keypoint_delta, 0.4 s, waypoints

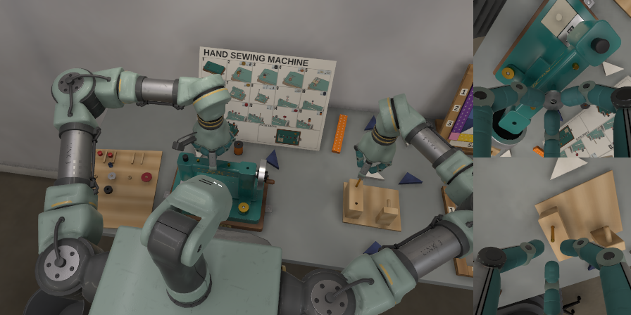R 367 890 570, 0 100 0, 45 1 -89, 22, tips 0 -19 146, 17 10 146, -16 9 146. L -54 827 564, -1 100 0, -89 -1 45, 20, tips 0 19 132, 15 -9 131, -15 -9 132. Base. Camera 1047, 1 83 56, 100 -1 0

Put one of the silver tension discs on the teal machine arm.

R500500500500500500500500500t500500500i499500500m501500500 L500508500513501493487501506t500497499i497502498m504502498 B500500500
